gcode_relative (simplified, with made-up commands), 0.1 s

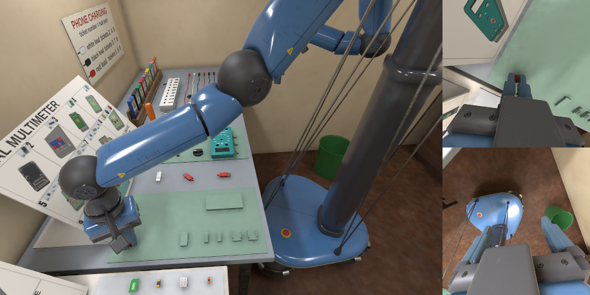R 266 -250 99, 0 0 -100, 0 -100 0, 94. L 463 610 21, 0 0 -100, -69 -72 0, 9. Base. Camera 153 751 509, 30 -70 -65, -93 -36 -4

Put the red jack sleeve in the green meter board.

T2 G91 G1 X0.1 Y-1.0 Z3.4 A0.0 B0.0 C0.0 S7.3
